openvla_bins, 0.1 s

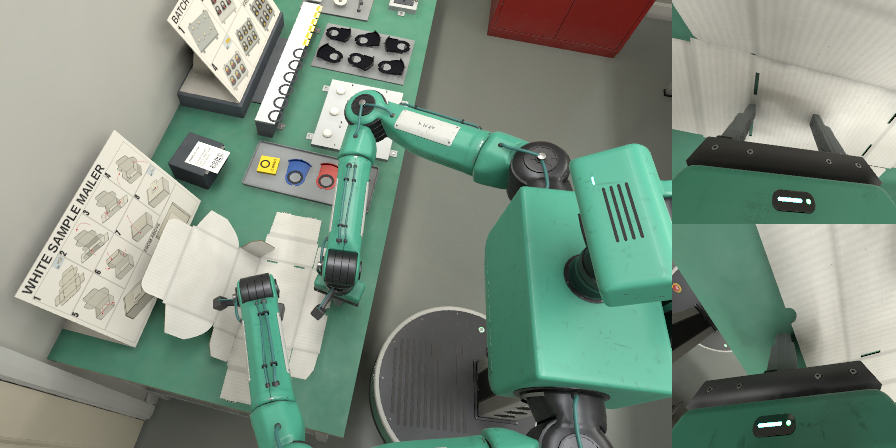R 5 192 1177, -3 47 88, -93 -34 15, 0. L -164 238 1146, -2 47 88, 16 -87 46, 81. Base. Camera 1143, 2 -47 -88

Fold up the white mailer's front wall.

126 127 128 128 128 128 0 128 128 128 128 128 128 188 128 128 128
